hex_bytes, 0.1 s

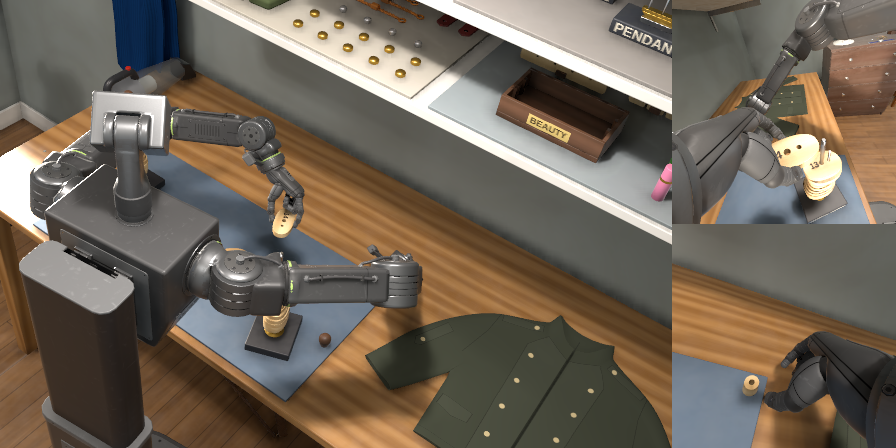R 317 1507 1372, -25 93 28, 75 0 66, 25, tips 13 14 104, 13 65 105, 6 37 62, -9 34 56, -18 33 50. L 25 1260 1291, -11 86 -49, -98 0 21, 24, tips 13 -16 104, 12 -67 105, 5 -38 53, -9 -36 47, -18 -35 43. Base. Camera 1596, 8 70 71, 99 -11 0

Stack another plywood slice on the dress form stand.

800800800800800800B118008008008008008008008008008008008008008008008A67DA8697F27DA7F4E20800800800800800800800800800800800800800800800800800800
